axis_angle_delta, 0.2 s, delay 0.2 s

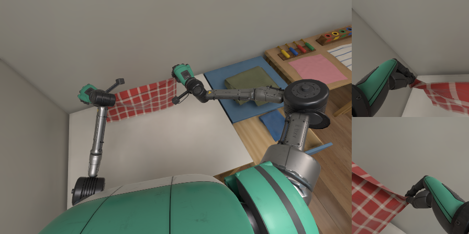R 633 -188 1115, 69 12 -72, 70 13 70, 0, tips 15 43 124, 22 50 126, 8 51 125, -13 47 122, -28 49 109. L 633 204 1119, 33 23 -92, -74 -54 -40, 0, tips 15 -48 124, 22 -54 127, 5 -48 126, -12 -47 122, -28 -49 109. Base. Camera 45 -62 1714, 51 -8 -86, -30 -95 -9

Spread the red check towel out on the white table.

right position: -1.2 0.0 -2.5; gripper: 0.0; thumb: 0.6 4.0 -2.4; index: -0.4 -2.5 -1.3; middle: -0.3 -1.3 -0.7; ring: 0.0 0.0 0.0; little: 0.0 0.0 0.0
left position: -1.2 -0.1 -2.5; rotation: -0.30 0.29 0.91 15.9; thumb: 0.7 -4.0 -2.4; index: -0.4 2.8 -1.4; middle: 0.1 1.3 -0.8; ring: 0.0 0.0 0.0; little: 0.0 0.0 0.0
base: 0.0 0.0 0.0
